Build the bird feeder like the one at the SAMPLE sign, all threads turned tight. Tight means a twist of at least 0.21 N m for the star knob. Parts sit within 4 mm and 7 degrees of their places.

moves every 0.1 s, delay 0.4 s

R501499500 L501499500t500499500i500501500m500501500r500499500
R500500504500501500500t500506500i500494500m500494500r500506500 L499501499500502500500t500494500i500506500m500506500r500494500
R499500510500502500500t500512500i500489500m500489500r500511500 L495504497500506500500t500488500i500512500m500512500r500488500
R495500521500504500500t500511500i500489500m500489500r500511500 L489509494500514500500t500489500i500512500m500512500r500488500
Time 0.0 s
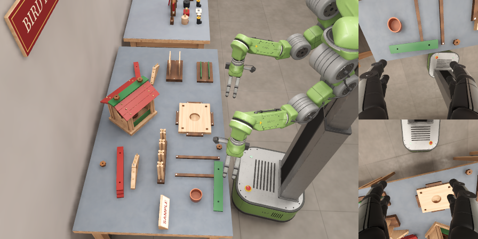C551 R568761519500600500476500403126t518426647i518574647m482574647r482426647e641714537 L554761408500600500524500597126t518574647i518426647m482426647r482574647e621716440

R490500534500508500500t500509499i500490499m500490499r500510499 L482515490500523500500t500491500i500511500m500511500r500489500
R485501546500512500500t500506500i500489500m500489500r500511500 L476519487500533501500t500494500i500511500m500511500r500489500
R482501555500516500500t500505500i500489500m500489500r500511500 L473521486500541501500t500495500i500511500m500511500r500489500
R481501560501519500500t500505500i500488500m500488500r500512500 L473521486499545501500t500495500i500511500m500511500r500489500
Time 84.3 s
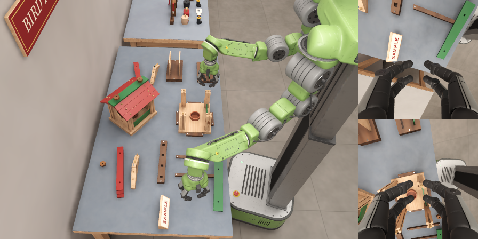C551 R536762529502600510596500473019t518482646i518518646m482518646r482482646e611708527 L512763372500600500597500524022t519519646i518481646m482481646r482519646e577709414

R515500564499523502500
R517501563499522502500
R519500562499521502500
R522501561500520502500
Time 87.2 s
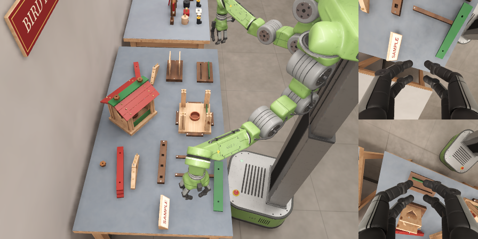C551 R556759611500600501538501408019t518482646i518518646m482518646r482482646e609707557 L514760372500600500597500526022t519519646i518481646m482481646r482519646e577706417

B519442536
B518445535
B517450532
B515456528
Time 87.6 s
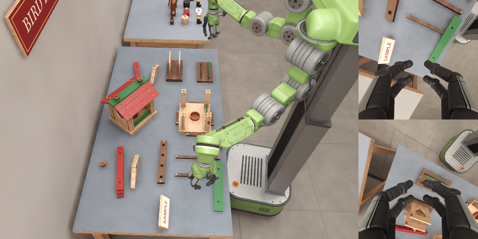C551 R544760627500600500546500411019t518482646i518518646m482518646r482482646e602707576 L522760385500600500594500534022t519519646i518481646m482481646r482519646e582706433

B511464522
B508475515
B504487508
hold
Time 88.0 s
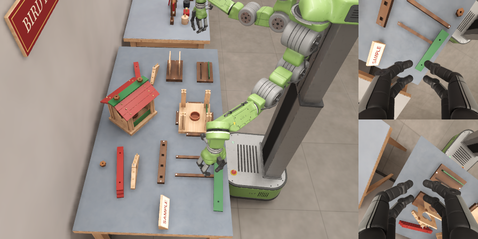C551 R527760641500600500555500416019t518482646i518518646m482518646r482482646e590707597 L532759399500600500590500544022t519519646i518481646m482481646r482519646e586706453

hold
hold
hold
hold
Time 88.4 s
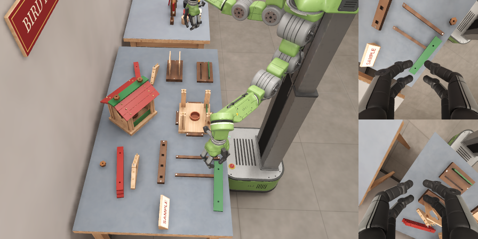C551 R519761649500600499559500419019t518482646i518518646m482518646r482482646e584707606 L535759406500600499588500548022t519519646i518481646m482481646r482519646e587706462

hold
L497498508
L493500513
L487501523500501500500
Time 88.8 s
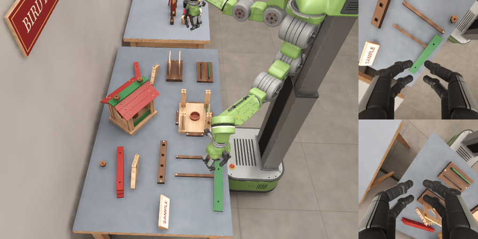C551 R519759646500600500559500419019t518482646i518518646m482518646r482482646e584707606 L536760404500600500588500548022t519519646i518481646m482481646r482519646e587706462

L481501535501502501500
L477501547501503501500
L476502556501503500500
L477502560501503500500
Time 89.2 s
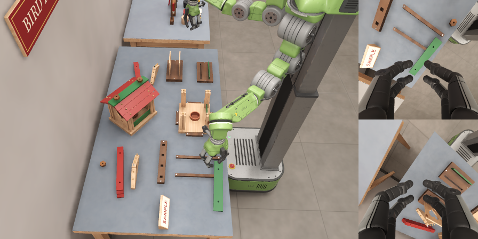C551 R519760648500600500559500419019t518482646i518518646m482518646r482482646e584707606 L534760408500600500588500548022t519519646i518481646m482481646r482519646e587706463

L479502561501504501500e502502519
L482502561502505501500
L484502561502505501500
L486502561502505501500
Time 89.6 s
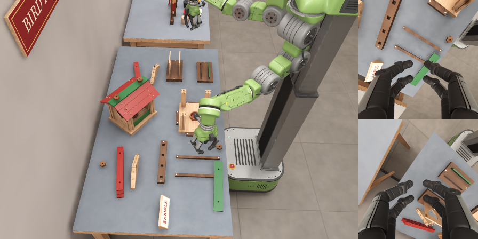C551 R519760647500600500559500419019t518482646i518518646m482518646r482482646e584707606 L524761427500600500589500545022t519519646i518481646m482481646r482519646e587706472

L489503562503505501500
L491503563503505500500
L493503563502506500500
L496502564502506501500
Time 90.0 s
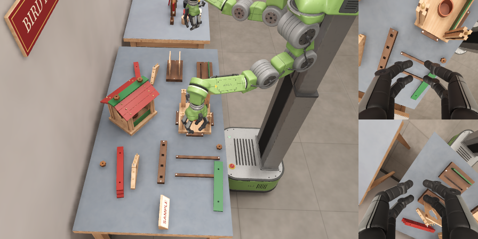C551 R519760647500600500559500419019t518482646i518518646m482518646r482482646e584707606 L516762454499600501592501539022t519519646i518481646m482481646r482519646e588706480

L499502563503506501500
L502502563503506501500
L504502563503506500500
L507503563503506500500
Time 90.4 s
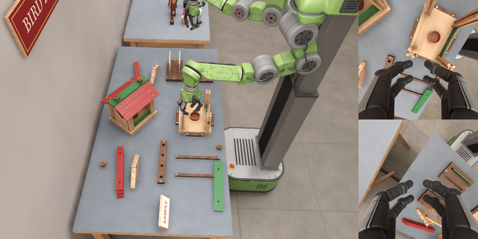C551 R519760647500600500559500419019t518482646i518518646m482518646r482482646e584707606 L511763482499600503595500531022t519519646i518481646m482481646r482519646e589706487

L510503563502506500500
L513503563502506501500
L515502562503506501500
L518502561503506500500
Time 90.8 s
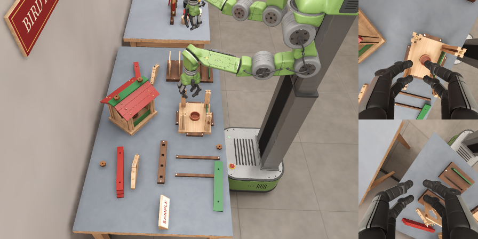C551 R519760647500600500559500419019t518482646i518518646m482518646r482482646e584707606 L512764510499600506597500522022t519519646i518481646m482481646r482519646e589705492

L520502560503505500500
L523502559502505500500
L525503559502505500500
L526505558502505500500
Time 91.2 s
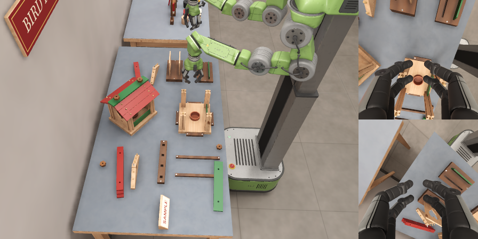C551 R519760648500600500559500419019t518482646i518518646m482518646r482482646e584707606 L517766538498600508599501513022t519519646i518481646m482481646r482519646e588705499

L528508556502504500500
L529514552502504500500
L529523547502503500500
L525534537502503500500
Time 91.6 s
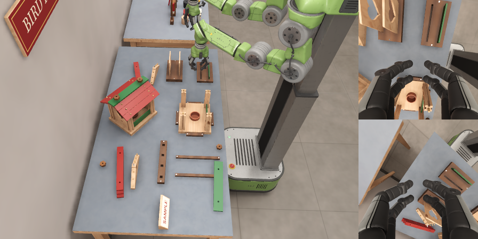C551 R519760648500600500559500419019t518482646i518518646m482518646r482482646e584707606 L527767564499599510600500506022t519519646i518481646m482481646r482519646e587704508

L520543527502502500500
L513546515502502500500
L507543507
L503532501
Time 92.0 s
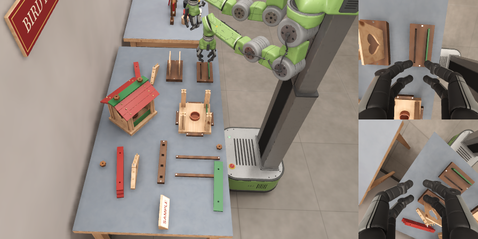C551 R519760648500600500559500419019t518482646i518518646m482518646r482482646e584707606 L540774588500599511600500500022t519519646i518481646m482481646r482519646e587705519

L501519499
L500509498
hold
hold
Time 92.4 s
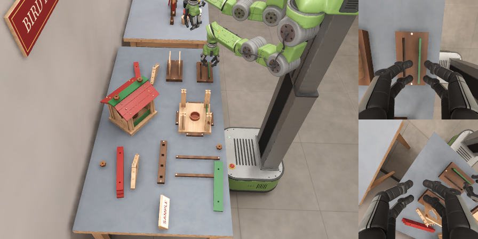C551 R519760648500600500559500419019t518482646i518518646m482518646r482482646e584707606 L546793596501599512600500497022t519519646i518481646m482481646r482519646e586710526

hold
hold
hold
L501499498
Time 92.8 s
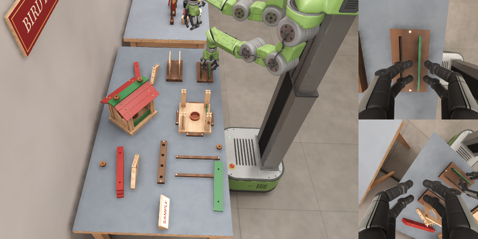C551 R519760648500600500559500419019t518482646i518518646m482518646r482482646e584707606 L546798596501599513600500497022t519519646i518481646m482481646r482519646e586712526

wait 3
L501502498
L501506497
L501510497501500500500
L501512498
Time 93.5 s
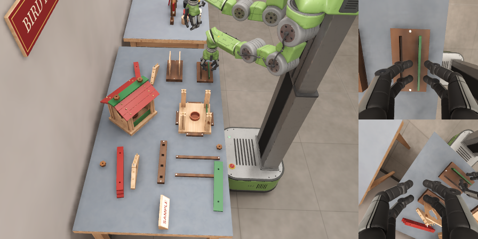C551 R519760648500600500559500419019t518482646i518518646m482518646r482482646e584707606 L546798596500599513600500497022t519519646i518481646m482481646r482519646e586712526

L501511498
L501508499
L501504499
hold
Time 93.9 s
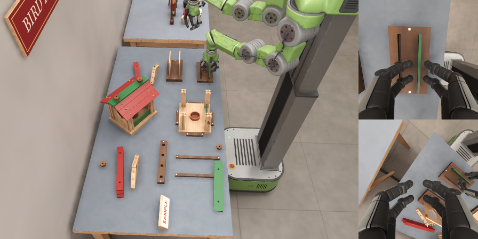C551 R519760648500600500559500419019t518482646i518518646m482518646r482482646e584707606 L546802595501599514600500497022t519519646i518481646m482481646r482519646e586713525

hold
Lt500496500i500505500m500505500r500495500
hold
Lt500496500m500505500r500495500
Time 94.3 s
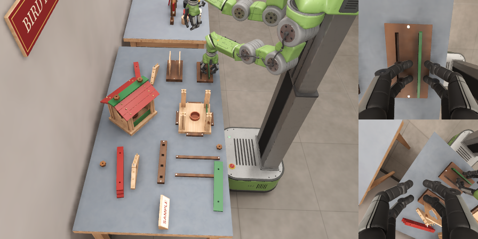C551 R519760648500600500559500419019t518482646i518518646m482518646r482482646e584707606 L546805595501599514600500497022t519519646i518481646m482481646r482519646e585714526

Lt500496500i500505500m500505500r500495500
Lt500496500i500505500m500505500r500495500
Lt500496500i500505500m500505500r500495500
Lt500496500i500505500m500505500r500495500
Lt500496500i500505500m500505500r500495500
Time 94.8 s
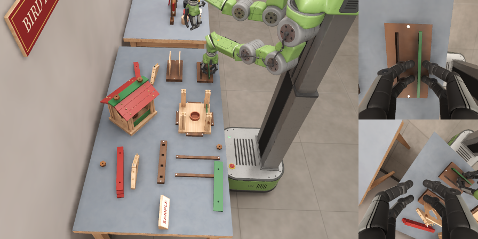C551 R519760648500600500559500419019t518482646i518518646m482518646r482482646e584707606 L546805595501599514600500497013t519515646i518485646m482486647r482514647e586714526

Lt500496501i500501500m500501500r500500499
Lt500494497i500510495m500511495r500489495
Lt500487492i500521488m500521488r500478488
L501500499t500481488i500529482m500529482r500470483
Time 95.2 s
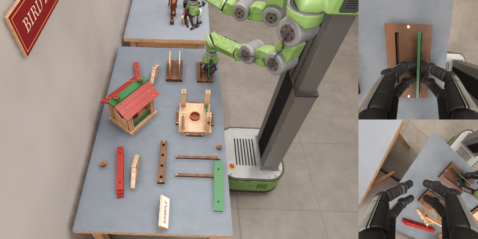C551 R519760648500600500559500419019t518482646i518518646m482518646r482482646e584707606 L546805595501599514600500497004t519510646i518490647m482491647r482510647e586714526

Lt500482490i500527484m500528483r500472484
Lm500527484
hold
hold
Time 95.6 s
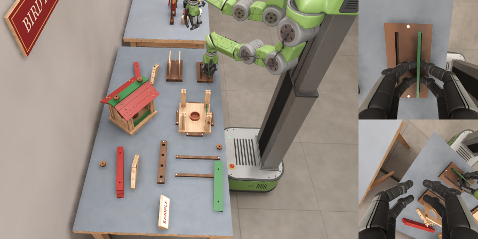C551 R519760648500600500559500419019t518482646i518518646m482518646r482482646e584707606 L546805595501599514600500497001t519509646i518492646m482492646r482509646e586714526

L501495499
L501490499
L501482498
L500476496
L497468489500500501500
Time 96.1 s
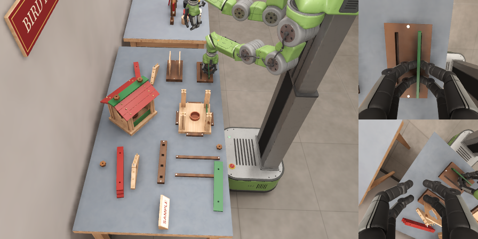C551 R519760648500600500559500419019t518482646i518518646m482518646r482482646e584707606 L546805595501599514600500497000t519508645i518492646m482493646r482508646e586714526

L493464480500500502500
L488464467500501503500
L483467456500500503500
L479473448499500504500
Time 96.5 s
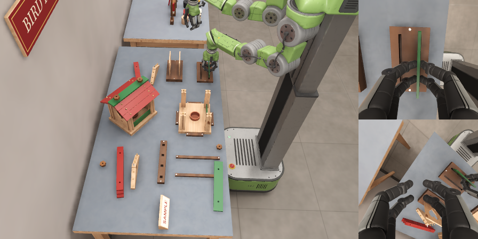C551 R519760648500600500559500419019t518482646i518518646m482518646r482482646e584707606 L546798594500599514600500497000t519508645i518492646m482492646r482508646e587713524

L477478444499500505500
L477482441499500505500e513503471
L477485441499500506500
L476485441499500506500
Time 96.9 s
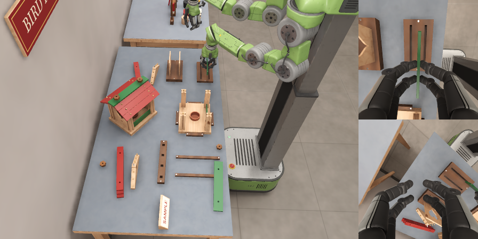C551 R519760648500600500559500419019t518482646i518518646m482518646r482482646e584707606 L540782581496599515600504497000t519508645i518492646m482492646r482508646e591710512

L476485440499500506500
L477486440499500507500
L477486440499500507500
L476486440499500506500
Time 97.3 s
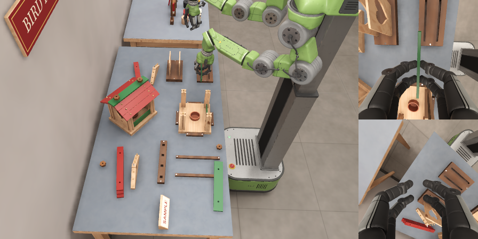C551 R519760647500600500559500419019t518482646i518518646m482518646r482482646e584708606 L530774557488598515599512497000t519508645i518492646m482492646r482508646e597710499

L476488440499500505500
L478492444499500505500
L480498450499500504500
L485505462500500503500
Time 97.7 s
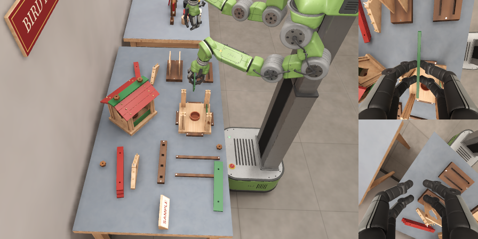C551 R519760647500600500559500419019t518482646i518518646m482518646r482482646e584707606 L518767532479597515598521497000t519508645i518492646m482493646r482508646e602710492

L490511474
L495513486499500501500
L499510494
L501506498
